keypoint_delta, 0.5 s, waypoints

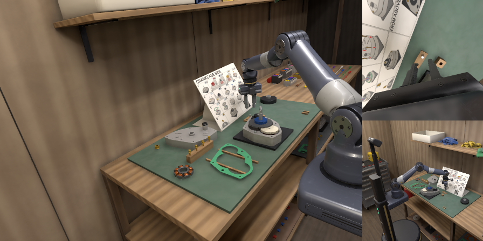R 320 491 1218, 0 100 0, 100 0 5, 30. Base. Camera 581, -5 40 92, 99 13 0

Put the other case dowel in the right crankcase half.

R501551502499499502499499502
